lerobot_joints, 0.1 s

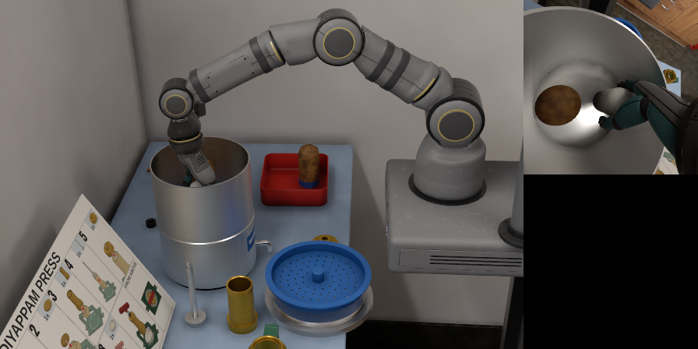R joints 1 48 11 68 -3 70 -138, 561 38 936, 41 -27 -87, -72 48 -49, 71, tips 13 28 104, 20 111 91, 3 113 98. Torso joints 582. Base. Camera 237 1311 1780, 12 -84 -53, -99 -11 -5
{"j1.pos": 1.1, "j2.pos": 48.0, "j3.pos": 10.8, "j4.pos": 67.9, "j5.pos": -3.2, "j6.pos": 70.5, "j7.pos": -138.4, "grip.pos": 89, "thumb_x.pos": 12.7, "thumb_y.pos": 27.9, "thumb_z.pos": 104.2, "index_x.pos": 20.3, "index_y.pos": 110.9, "index_z.pos": 91.5, "middle_x.pos": 3.3, "middle_y.pos": 112.8, "middle_z.pos": 98.2, "t1.pos": 582.2, "forward.pos": 0.0, "left.pos": 0.0, "turn_left.pos": 0.0}

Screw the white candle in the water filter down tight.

{"j1.pos": 1.1, "j2.pos": 47.9, "j3.pos": 10.8, "j4.pos": 68.0, "j5.pos": -3.3, "j6.pos": 70.4, "j7.pos": -138.4, "grip.pos": 65, "thumb_x.pos": 14.7, "thumb_y.pos": 43.9, "thumb_z.pos": 100.2, "index_x.pos": 18.3, "index_y.pos": 104.9, "index_z.pos": 96.5, "middle_x.pos": 3.3, "middle_y.pos": 96.8, "middle_z.pos": 105.2, "t1.pos": 582.2, "forward.pos": -0.1, "left.pos": -0.1, "turn_left.pos": 0.0}
